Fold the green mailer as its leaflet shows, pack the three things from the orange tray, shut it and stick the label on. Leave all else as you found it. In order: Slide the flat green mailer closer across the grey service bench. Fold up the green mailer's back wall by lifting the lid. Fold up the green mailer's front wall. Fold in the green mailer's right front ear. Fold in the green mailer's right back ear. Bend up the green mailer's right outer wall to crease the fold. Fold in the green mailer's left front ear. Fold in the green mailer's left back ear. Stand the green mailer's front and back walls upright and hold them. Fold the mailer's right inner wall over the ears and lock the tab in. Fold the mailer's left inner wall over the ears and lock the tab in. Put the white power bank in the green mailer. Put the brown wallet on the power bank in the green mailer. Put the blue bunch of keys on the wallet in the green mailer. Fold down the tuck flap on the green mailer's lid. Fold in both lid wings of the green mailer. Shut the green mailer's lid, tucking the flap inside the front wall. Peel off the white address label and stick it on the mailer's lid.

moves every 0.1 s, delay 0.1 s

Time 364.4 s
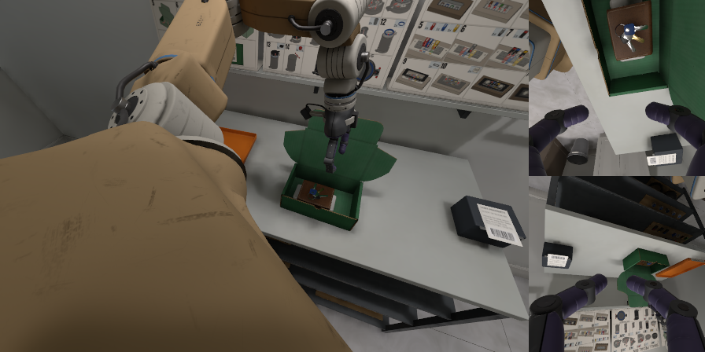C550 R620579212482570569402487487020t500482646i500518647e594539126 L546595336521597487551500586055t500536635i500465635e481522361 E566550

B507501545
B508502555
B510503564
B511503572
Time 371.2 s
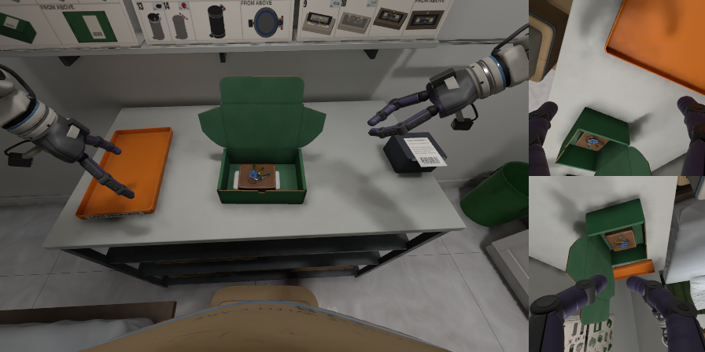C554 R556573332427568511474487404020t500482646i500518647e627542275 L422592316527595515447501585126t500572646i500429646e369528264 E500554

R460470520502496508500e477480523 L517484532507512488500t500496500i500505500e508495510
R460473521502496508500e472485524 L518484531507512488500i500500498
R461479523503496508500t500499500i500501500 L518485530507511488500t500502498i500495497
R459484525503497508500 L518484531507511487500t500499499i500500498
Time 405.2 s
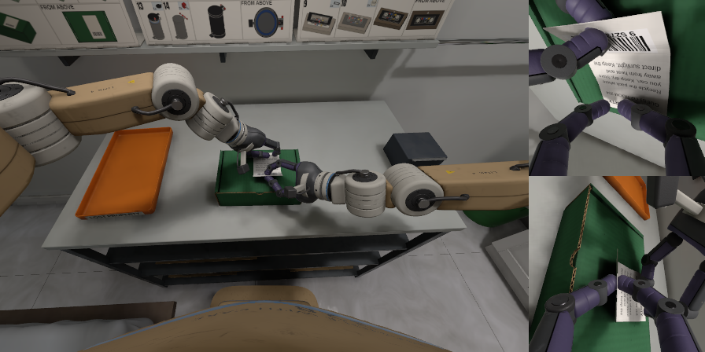C555 R503610324428547550497425566000t500494645i500506646e610562286 L504612343550580532414549513006t500509643i500485646e419548299 E500554

R500498500t500502499i500496498 L499506488499500500500t500513505
R500497500t500499500i500501500 L499508492t500514505
R499497501t500497500i500503500 L499508494t500515506
R499497501t500499500i500501500 Lt500517506
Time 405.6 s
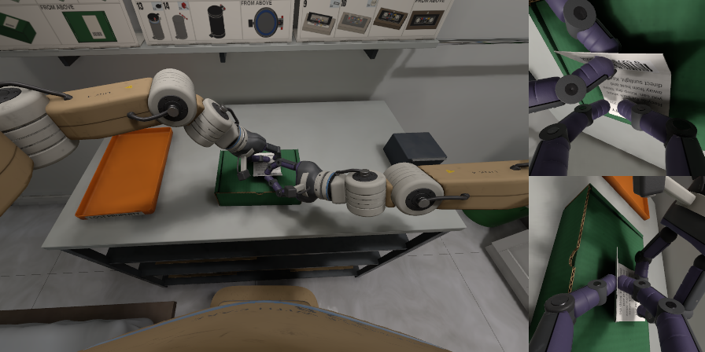C554 R503610324428547550497425566000t500493645i500507646e610562286 L504612340551580533414549513006t500509643i500485646e418549298 E500554

R500497498500499500500t500498500i500502500 Lt500519507
R500497496500497500500t500495500i500505500 Lt500520507
R500498494500495500500t500493500 Lt500522507
R500498492500494500500t500493501 Lt500523507
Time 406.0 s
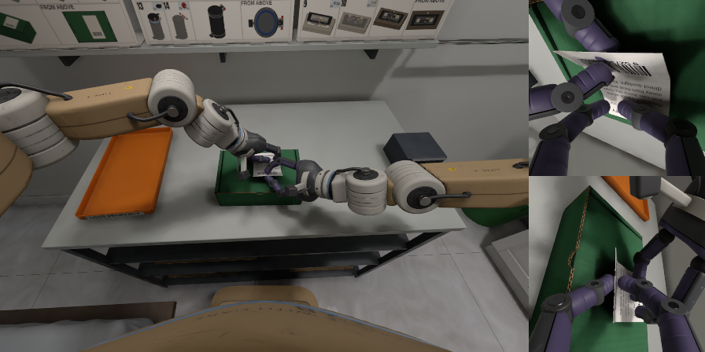C554 R503609324427547549496425566002t500491645i500509646e610561286 L504612340551580533414549513007t500509643i500485646e418549298 E500554

R500498489500494500500t500495501 Lt500524507
R500498488500494500500t500496500i500501500 Lt500526508
R500497488500493500500t500497500 Lt500527507
R500497488500493500500 Li500499500
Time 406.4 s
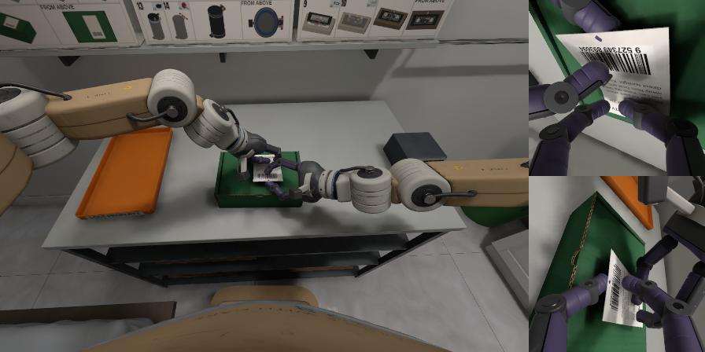C554 R504609322423547544491425565012t500485646i500513646e612560285 L504612339551580532414550513008t500510643i500485646e418549298 E500554

R500498491 Lt500527507
Rt500499500 L497509499t500528507
R498498493499499500500
Lt500529507
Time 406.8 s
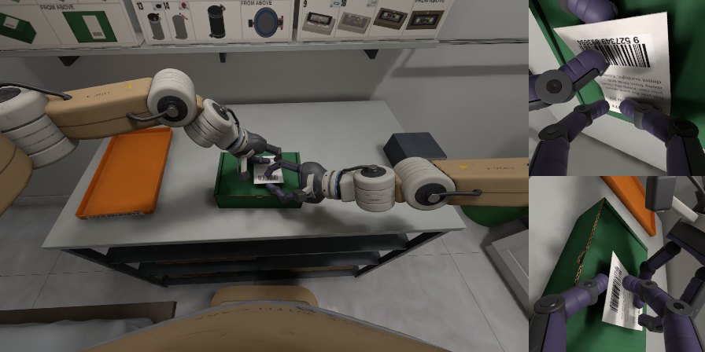C554 R504609320421547540488425565013t500484646i500513646e613559285 L505612339551580532414550513009t500511644i500485646e418549298 E500554

hold
Rt500499500 Lt500530507
R500499497t500502500
R500499496 Lt500530507
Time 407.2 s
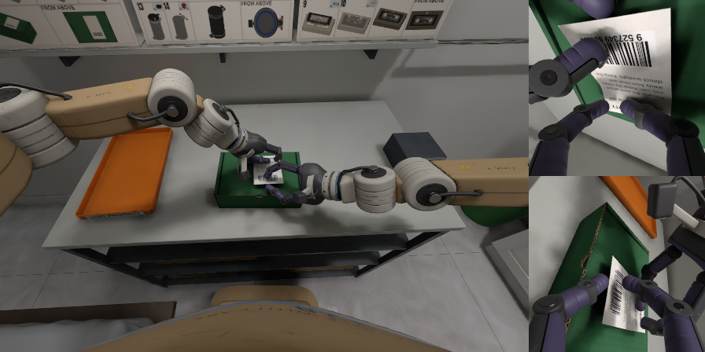C554 R503609319421547539487425565013t500483646i500513646e613559285 L505612340551580532414550513010t500512644i500484646e418549299 E500554

R499499494t500502500
R499498494
R499498496 Lt500531507
hold
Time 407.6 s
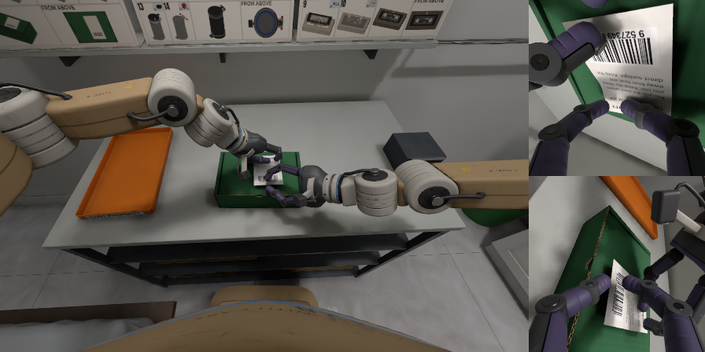C554 R504609317421547539487425565011t500486646i500513646e613560285 L505612340551580532414550513011t500512644i500484646e418549299 E500554

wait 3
R499499500
Lt500532506
hold
hold
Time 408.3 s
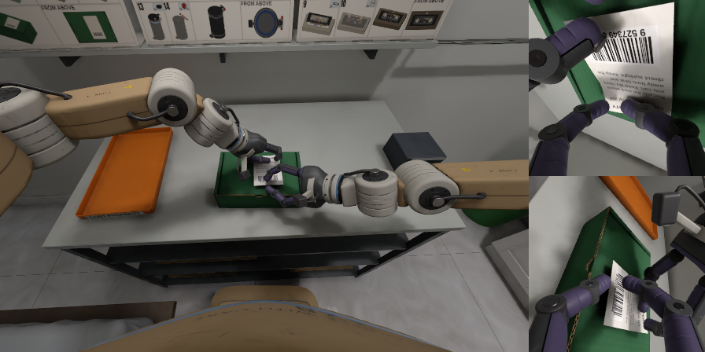C554 R503609317421547539487425565011t500486646i500513646e613560285 L505611340551580532414550513011t500512644i500484646e418549299 E500554

R512499500
R525498500
R530498500
R528500501
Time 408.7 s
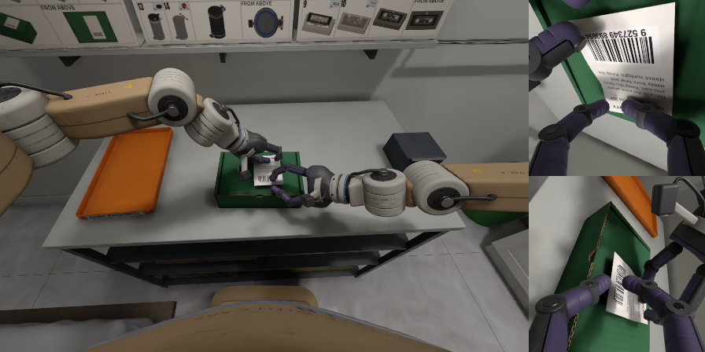C554 R509609317421547539487425565011t500486646i500513646e618558282 L505611340551579532414550513011t500513644i500484646e418549299 E500554

R522502503e514492488 L495509499
R517505505 L495508499
R509506504 L495507498
R503506502 L495506497
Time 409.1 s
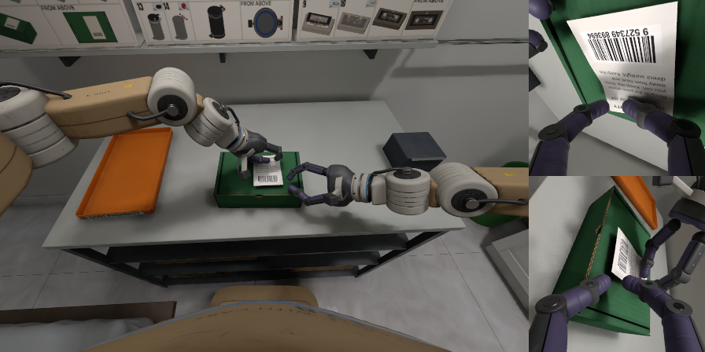C554 R518610318421547539487425565011t500486646i500513646e624556276 L505611340551580532414550513012t500514644i500484646e417549299 E500554

R500503500 L494506493t500529506
L494507488499501501500t500528506
R499500499 L494508484t500526505
L496509482t500524505
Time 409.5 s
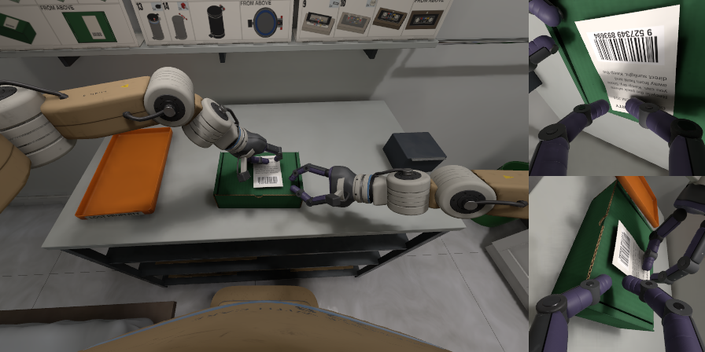C554 R519611319421547539487425565010t500487646i500513646e624556275 L505610338551579533414550513016t500517646i500484646e416549298 E500554

L497509481499502501500t500523504
L498509482t500521504
L498510480t500519504
Rt500498501 L498511480497501501500t500517504
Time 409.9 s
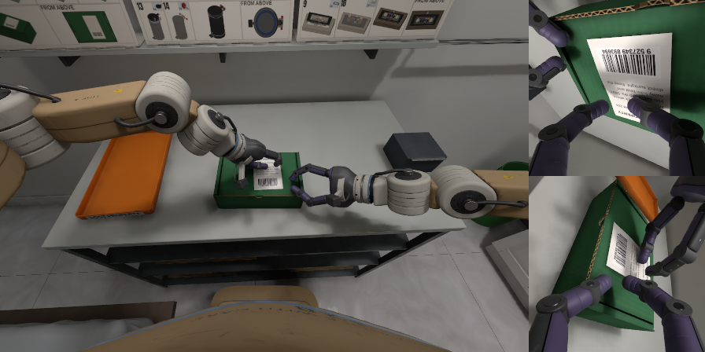C554 R520611319421547539487425565010t500487646i500513646e625556275 L504610333552579533415549516018t500520647i500484646e415549298 E500554

L498510480497502501500t500516504
L498509481t500515504
L498509482t500514503
Rt500498501 L498508482498501500500t500513503
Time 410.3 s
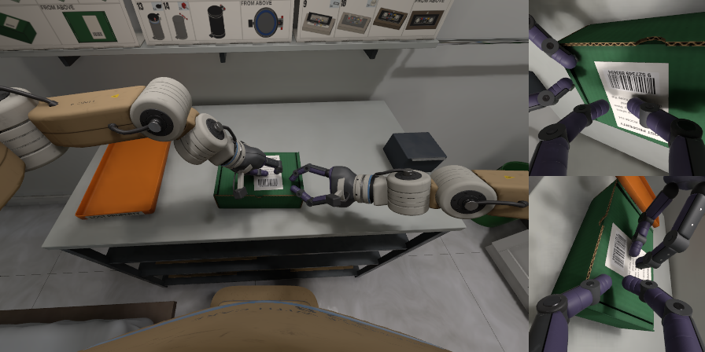C554 R520611319421547539487425565010t500487646i500513646e625556275 L504610327552579532414549517017t500519647i500484646e414550298 E500554

L498508482498502500500t500513503e498502499
L498507483t500513503e499502499
L498507485t500512504
L498506488
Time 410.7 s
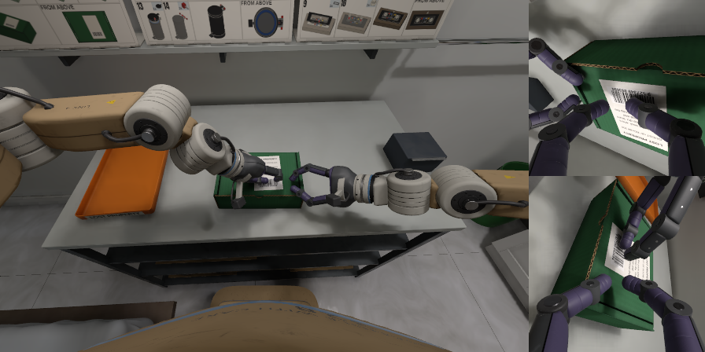C554 R520611319421547539487425565011t500486646i500513646e625556275 L504611321552579531415549518016t500517646i500484646e413550297 E500554

L498506491498501501500t500511504
Rt500498500
hold
Lt500512503
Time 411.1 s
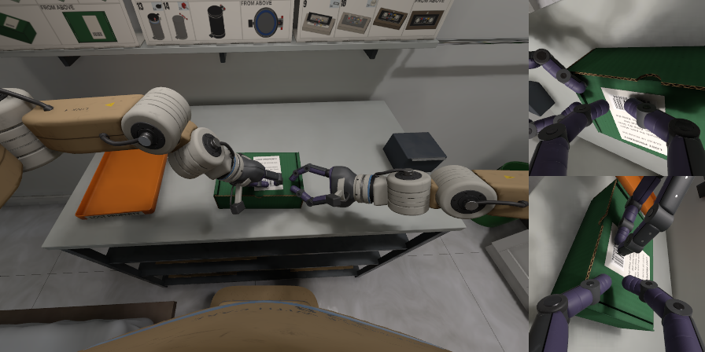C554 R520611319421547539487425565011t500486646i500513646e625556275 L504611319552580530415549518014t500516646i500484646e414550297 E500554

R499499499t500495500i500503500 L499504497t500515503i500498501
R501493499t500494500 L497495497i500498500
R503487499t500491500i500506500 L493486497t500517502i500495500
R506483499t500495500i500504500 L485480499t500514501
R508482499t500497500i500506500 L478477500t500505499i500495500
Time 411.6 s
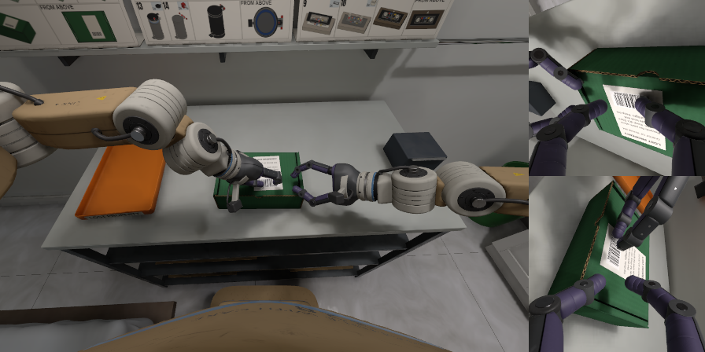C555 R520609318421548539487425565019t500480646i500516646e625555274 L503609318552581529414549518028t500527648i500482646e413548297 E500554

R513482498 L468478500t500494498
R518482498t500497500i500506500 L461479501t500494498i500495500
R521483498 L458481501t500495499
R525483498t500495500i500505500 L457481501t500501499i500495500
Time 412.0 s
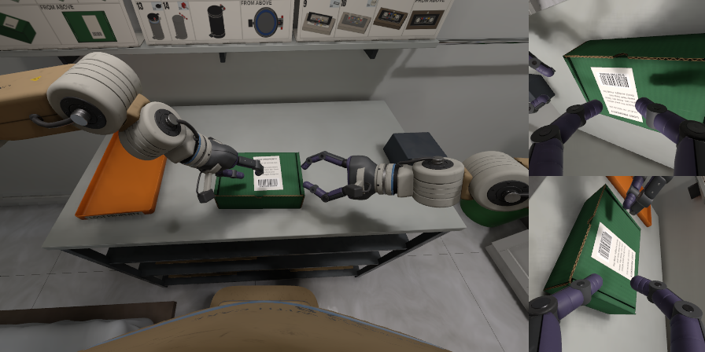C555 R526602318421547539487425565029t500477646i500522646e630550269 L491600318552580529415549518033t500528646i500477647e401543294 E500554

R526483498i500504500 L458482501t500502500
R526483498t500495500i500506500 L457481501500500500500t500504500i500495500e465488476
R526483498i500504500 L457481501e466487474
R526483498t500495500i500506500 L457481501t500505500i500495500
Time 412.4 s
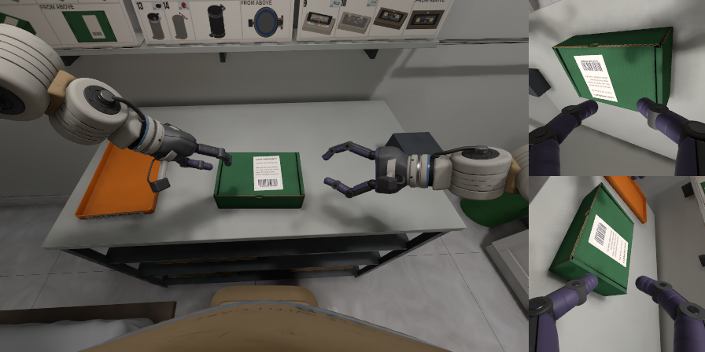C554 R537595318421547539487425565039t500472646i500527646e637545260 L473592319552580529415549518040t500529646i500472647e385538284 E500554

R526483498i500504500 L458481502i500496500
R525484498 L460482502
R515490498 L475488501
R505496499
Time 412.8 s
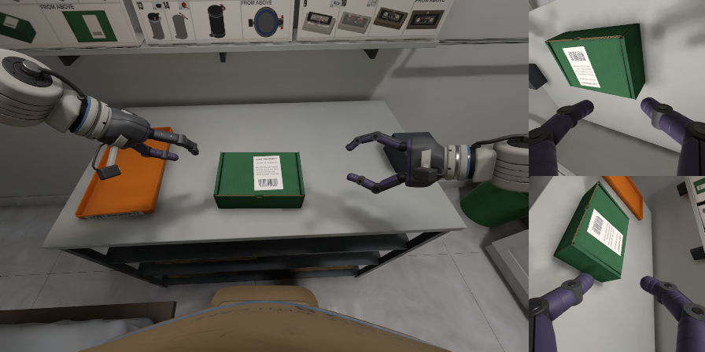C554 R549588318421547539487425565049t500467646i500533646e641541249 L455584320552580530415549518049t500534646i500467647e374534273 E500554

hold
hold
hold
hold
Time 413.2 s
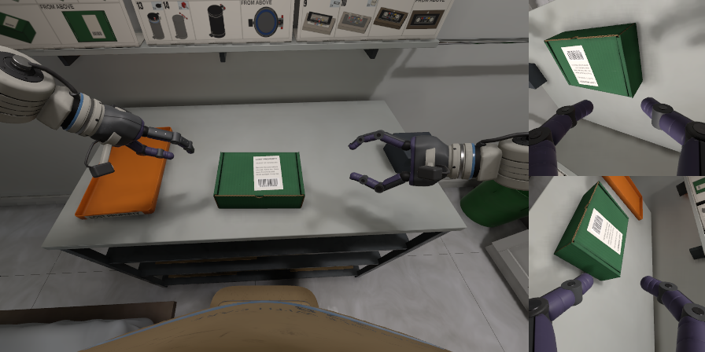C554 R550588318421547539487425565050t500467646i500533646e641541248 L454584320552580529415549518050t500534646i500467647e372534271 E500554

L500499498
R500498498
hold
hold
hold
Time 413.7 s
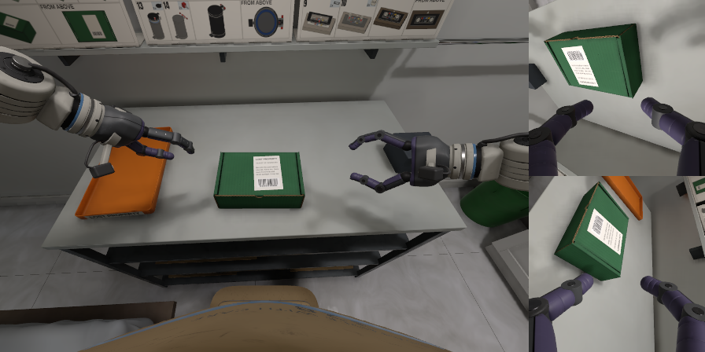C554 R550588317421547539487425565050t500467646i500533646e641541248 L454584320552580529415549518050t500534646i500467647e373534271 E500554

hold
hold
hold
hold
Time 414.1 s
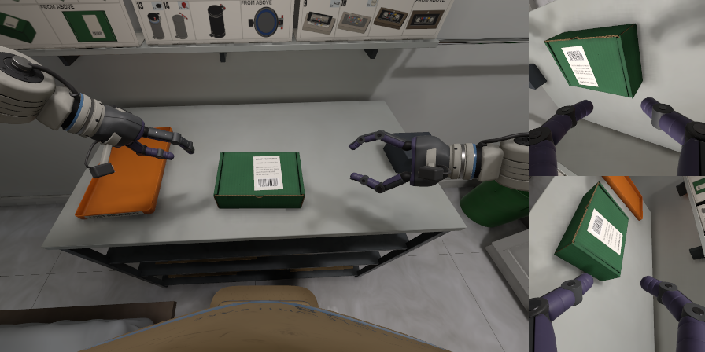C554 R550588317421547539487425565050t500467646i500533646e641541248 L454584320552580529415549518050t500534646i500467647e373534271 E500554

hold
hold
hold
hold
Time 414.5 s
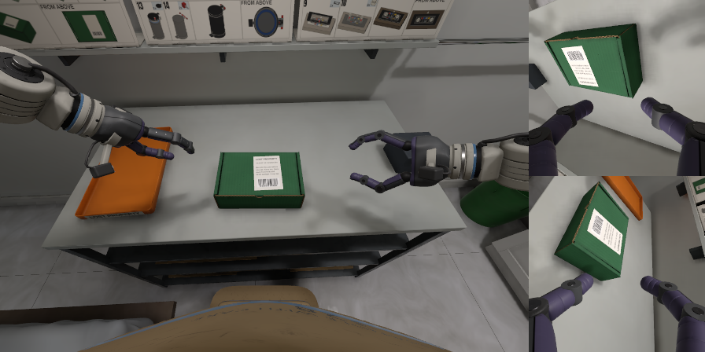C554 R550588317421547539487425565050t500467646i500533646e641541248 L454584320552580529415549518050t500534646i500467647e373534271 E500554

done
